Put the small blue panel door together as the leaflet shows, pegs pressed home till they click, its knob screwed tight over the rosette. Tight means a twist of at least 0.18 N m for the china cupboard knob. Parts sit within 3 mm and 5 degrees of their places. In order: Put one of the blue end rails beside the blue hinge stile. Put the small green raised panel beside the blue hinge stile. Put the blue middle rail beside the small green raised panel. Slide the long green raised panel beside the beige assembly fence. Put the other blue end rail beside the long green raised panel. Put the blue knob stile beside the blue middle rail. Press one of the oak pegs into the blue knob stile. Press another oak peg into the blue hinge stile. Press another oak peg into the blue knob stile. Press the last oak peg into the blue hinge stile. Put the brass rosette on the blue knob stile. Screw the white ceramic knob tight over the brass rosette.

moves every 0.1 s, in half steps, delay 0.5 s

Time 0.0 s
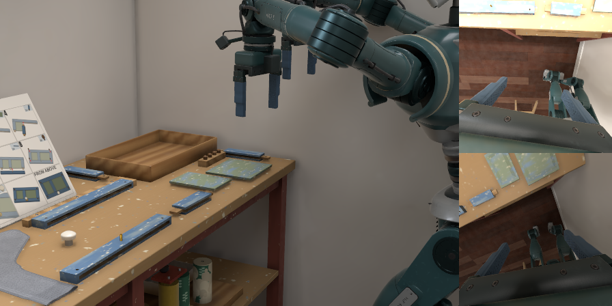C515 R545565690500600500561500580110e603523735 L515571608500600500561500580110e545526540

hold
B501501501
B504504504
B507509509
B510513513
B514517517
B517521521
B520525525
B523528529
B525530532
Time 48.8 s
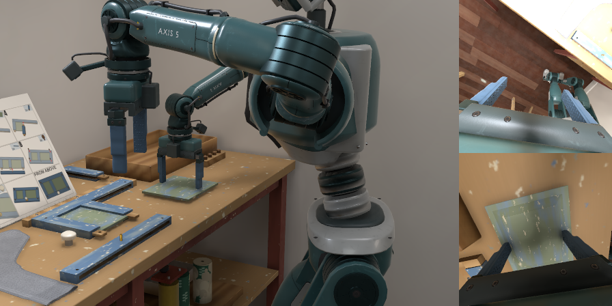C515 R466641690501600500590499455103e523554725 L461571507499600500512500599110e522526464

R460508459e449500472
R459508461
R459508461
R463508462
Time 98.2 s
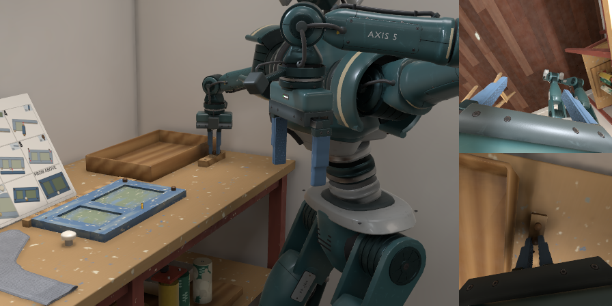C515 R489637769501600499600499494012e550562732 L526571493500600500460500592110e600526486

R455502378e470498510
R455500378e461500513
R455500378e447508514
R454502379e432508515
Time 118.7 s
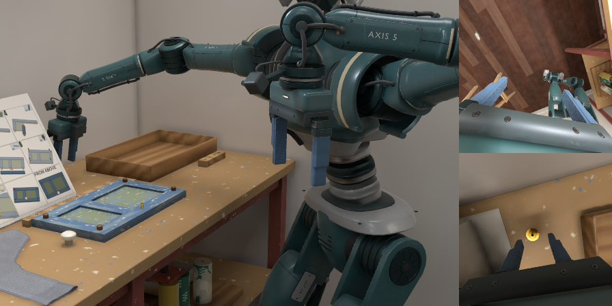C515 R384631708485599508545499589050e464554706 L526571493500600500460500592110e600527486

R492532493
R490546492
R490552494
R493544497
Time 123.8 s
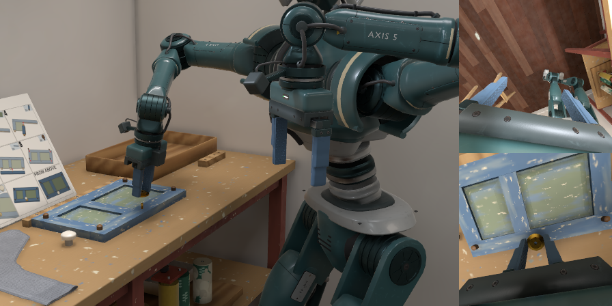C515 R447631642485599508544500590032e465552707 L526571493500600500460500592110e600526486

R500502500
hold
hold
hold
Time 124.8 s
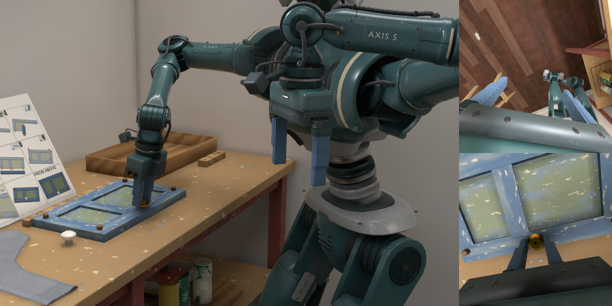C515 R447637642485599508544500590032e464553706 L526571493500600500460500592110e600527486

hold
R500500500500500500514
hold
hold
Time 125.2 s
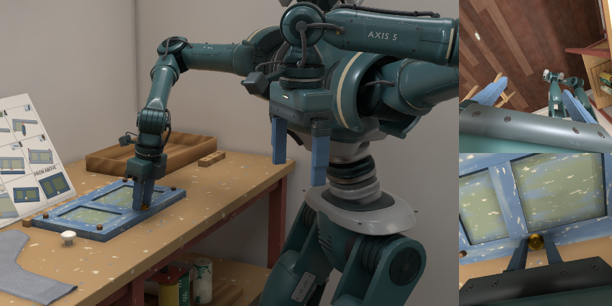C515 R447639642485599508544500590032e463554705 L526571493500600500460500592110e600527486

hold
hold
hold
hold
hold
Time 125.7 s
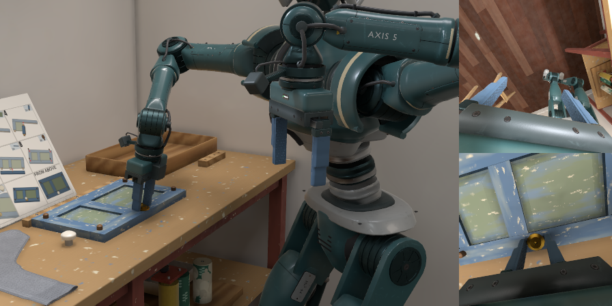C515 R447640642485599508544500590041e463554705 L526571493500600500460500592110e600527486

R500474500
R496446494500498500500
R480430473500484496500
R463434447501470492500
R444460423502458488500
R434486410501448487500
R430498404499444487500e454494407
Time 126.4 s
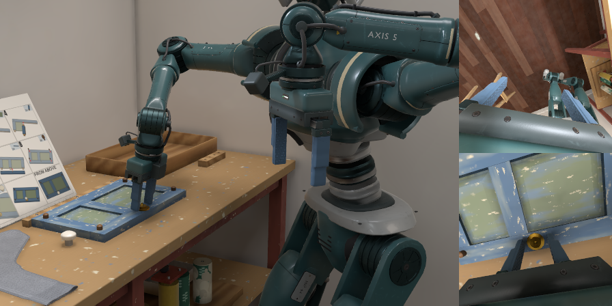C515 R447638642485599508544500590046e464554706 L526571493500600500460500592110e600527486

R430502404498446489500e460496399
R430506402497448490500e467510397
R433508408497454492500e474520396
R443516425498468495500
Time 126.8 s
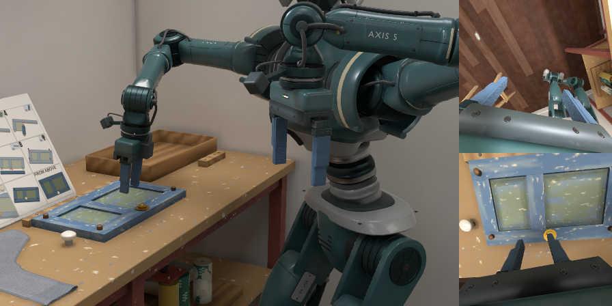C515 R439625632489599506526497597046e459549699 L526571493500600500460500592110e600526486

R456522442499482497500
R470518461498492499500
R481512478499496502500
R490508492499498502500
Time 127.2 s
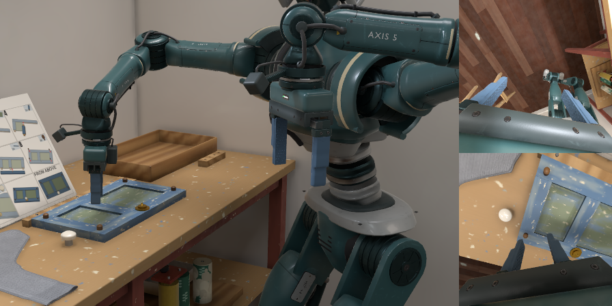C515 R423625611497600502485498599046e450549677 L526571493500600500460500592110e600527486

hold
hold
hold
R499516502
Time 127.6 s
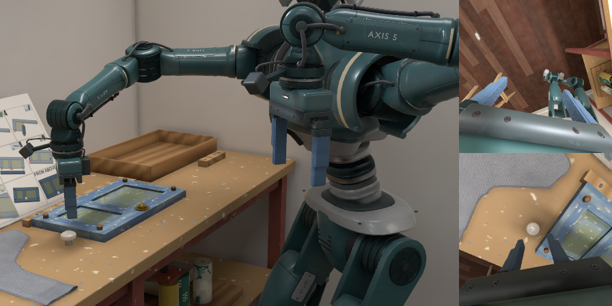C515 R414629598501600500469500595046e447553661 L526571493500600500460500592110e600526486

R499534502
R501548503502502501500
R501548503
R500540500
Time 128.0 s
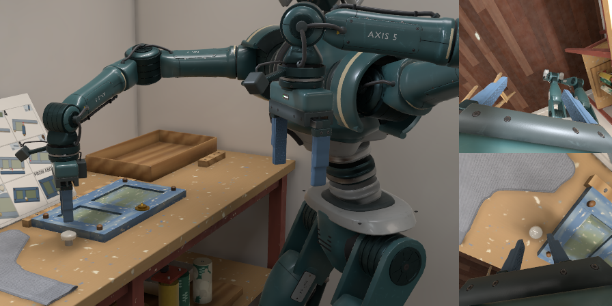C515 R412630596501600500468500595046e447554659 L526571493500600500460500592110e600526486

R500530500
R500518500
R500510500
R500504500
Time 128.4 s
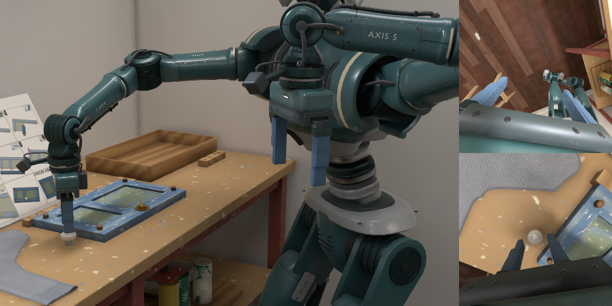C515 R412637597500600501469499595046e448557658 L526571493500600500460500592110e600526486

hold
hold
R500500500500500500460
R500500500500500500460
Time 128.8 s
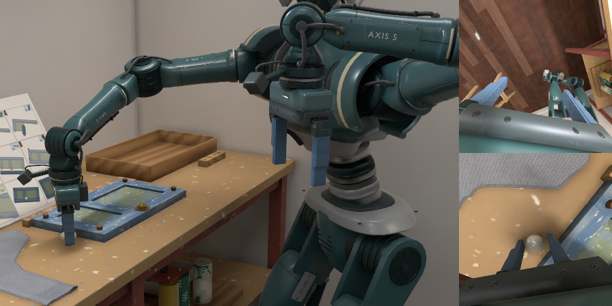C515 R412643597500600501469499595046e448561657 L526571493500600500460500592110e600526486

R500500500500500500460
R500500500500500500465
hold
hold
hold
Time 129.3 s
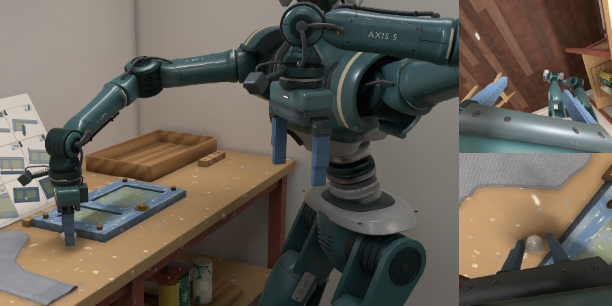C515 R412643597500600501469499595043e448561657 L526571493500600500460500592110e600526486

hold
R500472500
R501440503
R514418520
R531418542
R551444569
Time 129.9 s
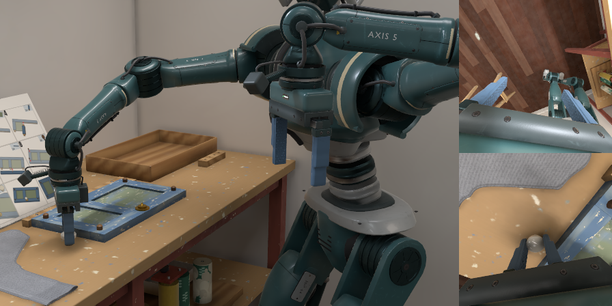C515 R412643597500600501469499595031e448561657 L526571493500600500460500592110e600526486

R567478588
R574498597501498498500e528484610
R575500600e537490609
R575502600e546496608
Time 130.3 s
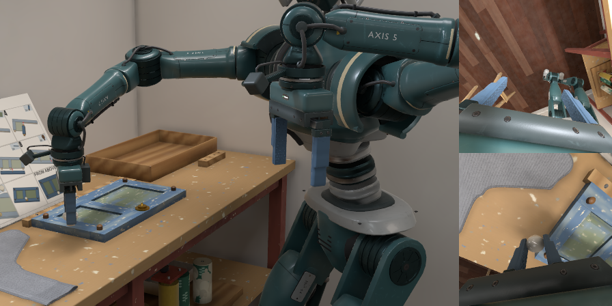C515 R414630600499600501469499595031e448555661 L526571493500600500460500592110e600526486

R572506596e552500597
R563510582e551504584
R550512564501500498500
R533510543
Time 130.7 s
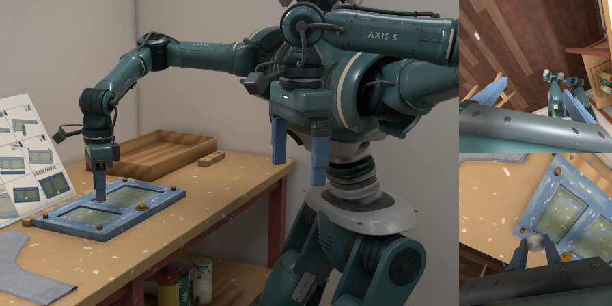C515 R429625618499600500468500595031e451549683 L526571493500600500460500592110e600527486

R520508527
R508502512
R503502503
hold
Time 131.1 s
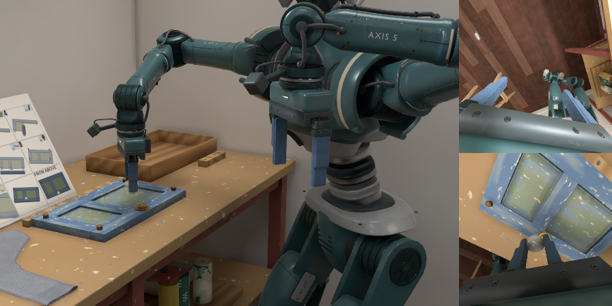C515 R443626637500600500468500595031e462550704 L526571493500600500460500592110e600527486

R500500500
R500500500
R500508500
R500516500
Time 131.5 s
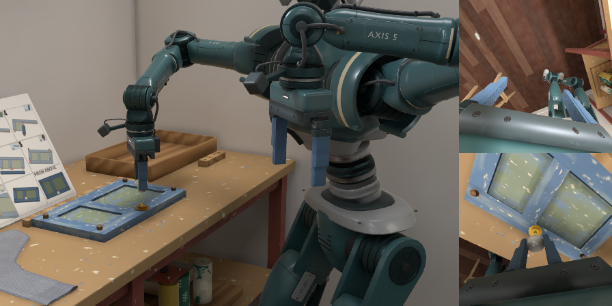C515 R447627642500600500468500595031e467550710 L526571493500600500460500592110e600526486

R499526502
R501530503
R502526501
R500516500
R500510500
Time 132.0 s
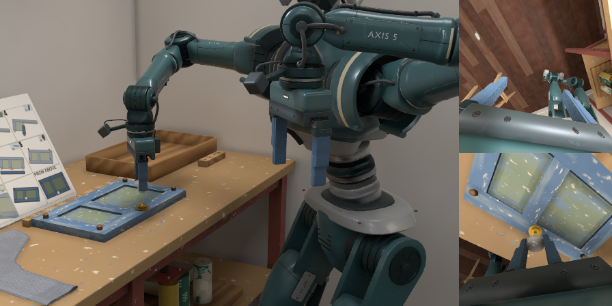C515 R447628642500600500468500595031e467551710 L526571493500600500460500592110e600526486

R500508500
hold
hold
R500502500498548499500
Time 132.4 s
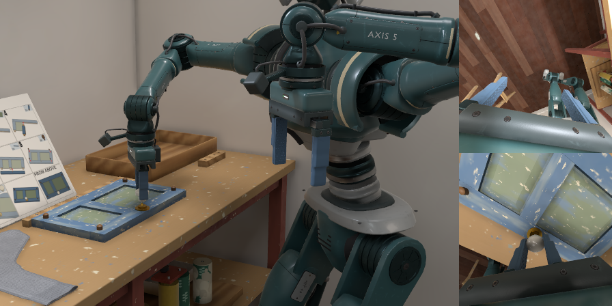C515 R447633642500600500468500595031e466552709 L526571493500600500460500592110e600526486

R500502500498594499500e500502500
R500502500498610499500
R500502500498612499500
R500502500498612499500
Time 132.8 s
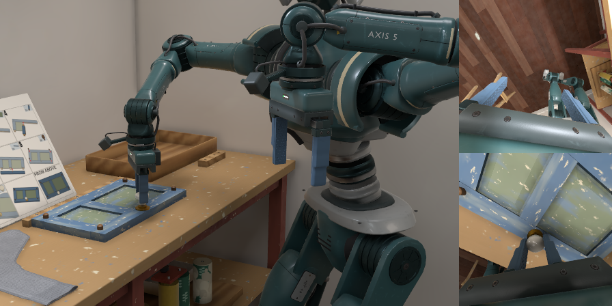C515 R447635642500600501468499595031e466553709 L526571493500600500460500592110e600526486

R500502500497612501500e502502501
R500502500497612501500
R500502500497610501500
R500502500497610501500
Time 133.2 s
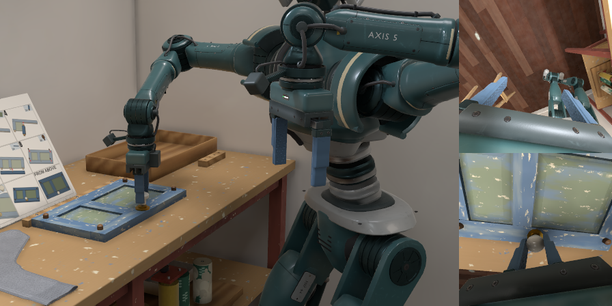C515 R447635642500600501521499598031e466553709 L526571493500600500460500592110e600527486

R500502500499612502500e500500500
R500502500499612502500
R500502500500612500500
R500502500500610500500
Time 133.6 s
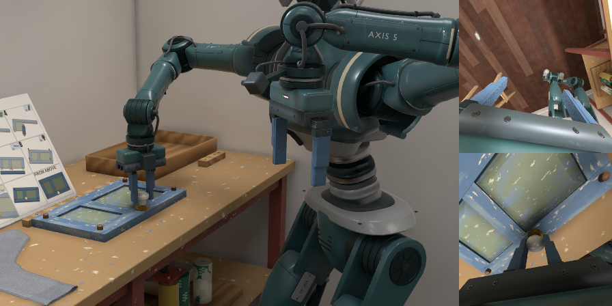C515 R447635642501600501587499549031e466554709 L526571493500600500460500592110e600526486

R500502500500610500500
R500502500500612500500e500500500
R500502500500612500500
R500502500500610500500
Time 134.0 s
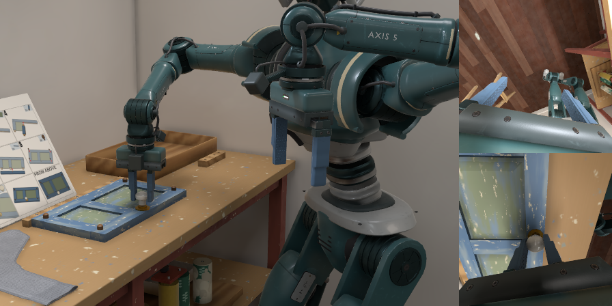C515 R447635642500600500595500469031e467555710 L526571493500600500460500592110e600527486

R500502500500610500500
R500502500501612498500
R500502500501606498500e497498497
R501502498500580500500
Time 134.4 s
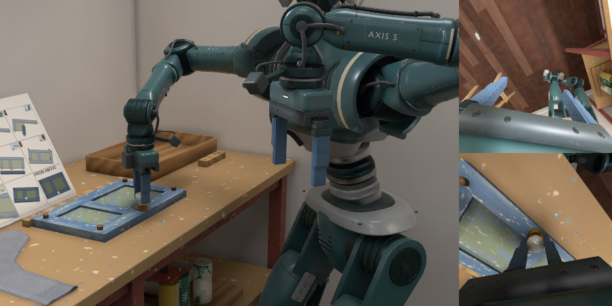C515 R447635642500600500541500409031e467556710 L526571493500600500460500592110e600527486

R501502498500554500500
R500502500501540498500
R500502500501536498500
R500502500500536500500
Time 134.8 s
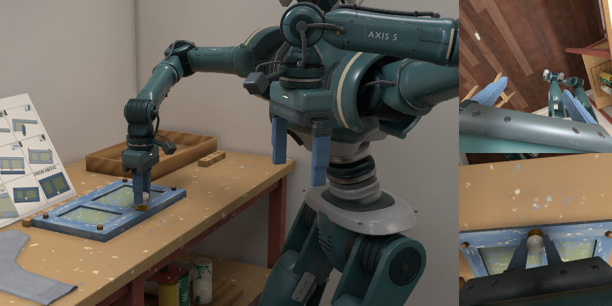C515 R447635642500600500460500408031e467557710 L526571493500600500460500592110e600527486

R501502498500542500500
R501502498501566498500
R501502498499586497500
R502502501500562500500
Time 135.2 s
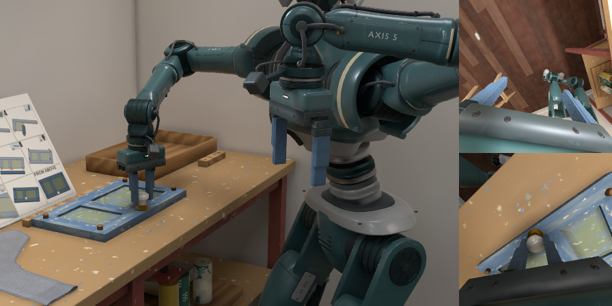C515 R447635642500600500422500437031e467557710 L526571493500600500460500592110e600527486

R502502501500524500500
hold
hold
R500502500501450498511e498496499
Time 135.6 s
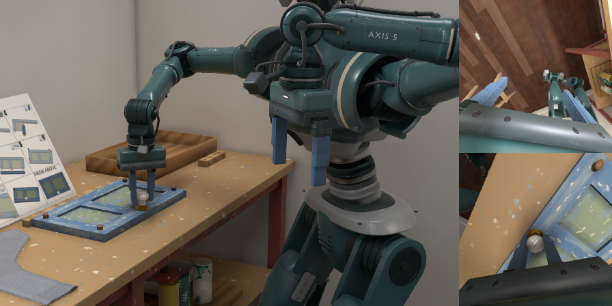C515 R447635642500600500405500469031e467558710 L526571493500600500460500592110e600527486

R500502500501400498500
R500502500500382500500
R500500500500382500500e498494499
R500500500500382500500
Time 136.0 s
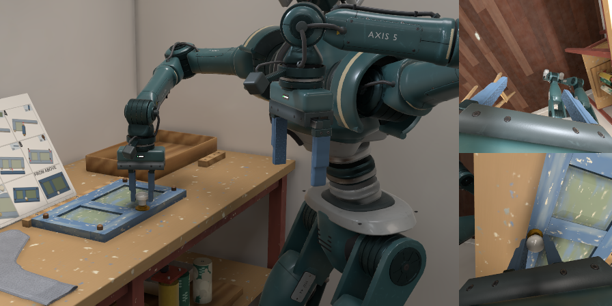C515 R447635642500600500400500497031e468558710 L526571493500600500460500592110e600527486

R498498499500382500500
R500500500500382500500e498492499
R500500500498384499500
R501500498498382499500
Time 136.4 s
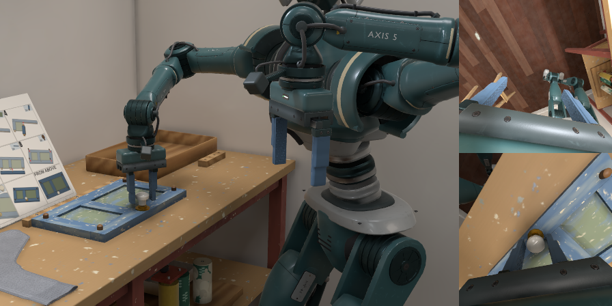C515 R447636642500600501418501442042e467558710 L526571493500600500460500592110e600526486

R500500500499382502500
R500500500499382502500e498490499
R500500500500382500500
R500498500500382500500
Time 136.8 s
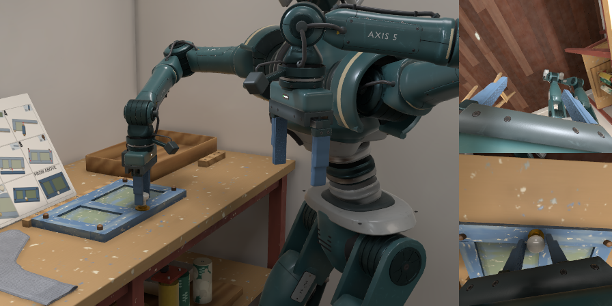C515 R447636642500600501493501400042e467557710 L526571493500600500460500592110e600526486

R500500500500382500500
R500500500500382500500
R500500500500382500500e497494497
R500500500500382500500
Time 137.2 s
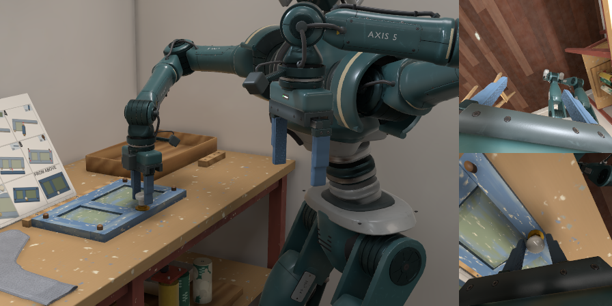C515 R448636642500600500572500431042e467555710 L526571493500600500460500592110e600526486

R500500500499382502500
R499500502500382500500
R499500502500382500500e497492497
R500500500500382500500
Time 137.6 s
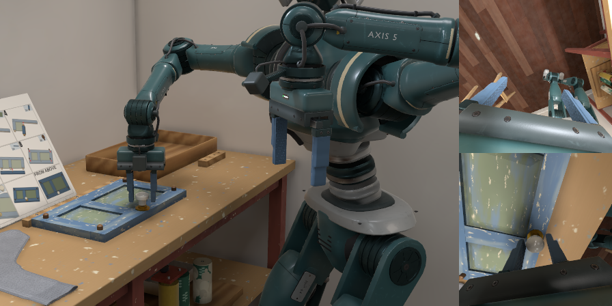C515 R448636642501600500599499513042e467555710 L526571493500600500460500592110e600526486

R500500500500382500500
R500500500500382500500
R500500500500382500500e497494497
R500500500500382500500
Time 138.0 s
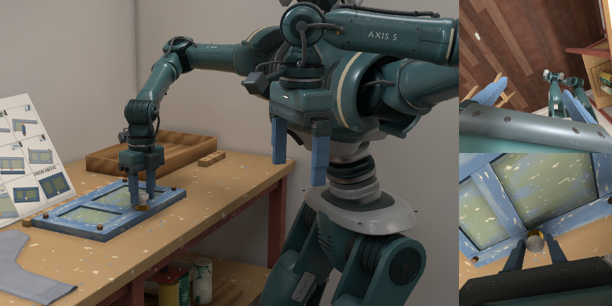C515 R448636642500600500553500585042e466554709 L526571493500600500460500592110e600526486

R498500499499390502500
R500502500500432500500
R500500500500476500500
hold
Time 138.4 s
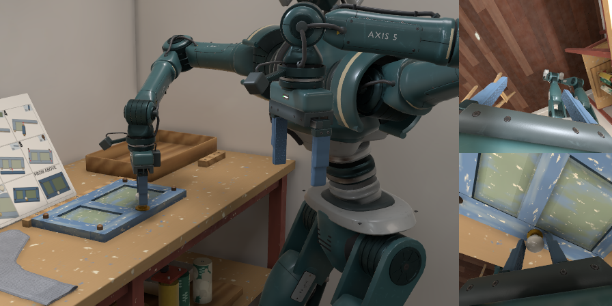C515 R448636642501600500468500595042e466553709 L526571493500600500460500592110e600526486

hold
R500500500500500500460
R500500500500500500460
R500500500500500500462
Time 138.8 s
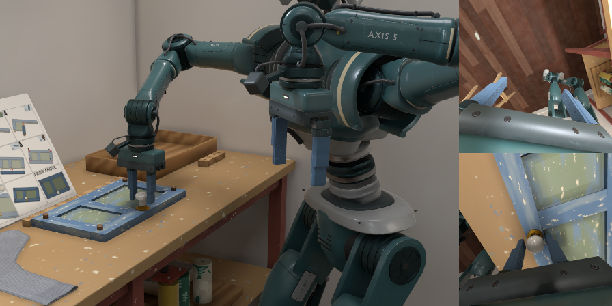C515 R447636642501600500413501549042e466552709 L526571493500600500460500592110e600526486

hold
hold
hold
R500500500500546500500
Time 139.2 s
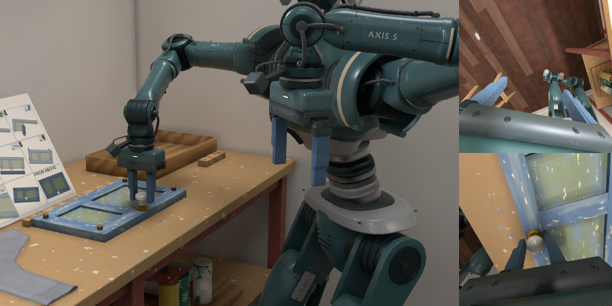C515 R447636642501600500412501547034e466552709 L526571493500600500460500592110e600526486

R500500500500592500500e498500499
R502500501500608500500
R502500501500610500500
R501500498500610500500
R501500498501610498500e497502497
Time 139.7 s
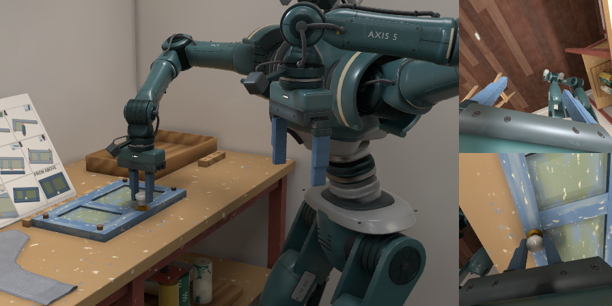C515 R447636642500600500414500551031e466552709 L526571493500600500460500592110e600526486

R501500498501610498500
R500500500500610500500
R500500500500610500500e500502500
R500500500500604500500
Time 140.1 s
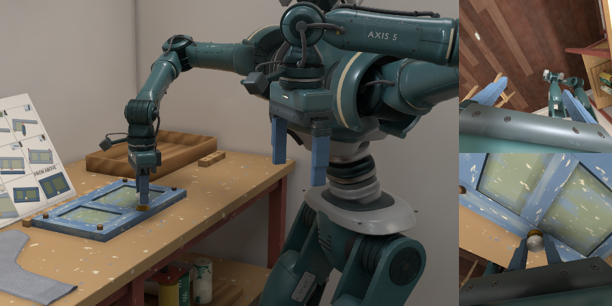C515 R448636642500600500477500597031e466553709 L526571493500600500460500592110e600526486

R500500500500578500500
R500500500498552499500
R500500500498540499500
R500500500500536500500
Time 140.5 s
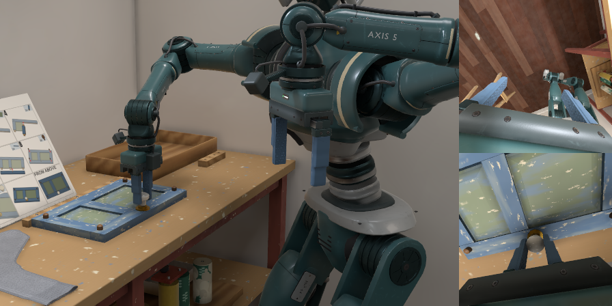C515 R448636642500600500556500583031e466554709 L526571493500600500460500592110e600527486

R500500500500536500500
R500500500500542500500
R500502500500566500500e498494499
R500502500500594500500
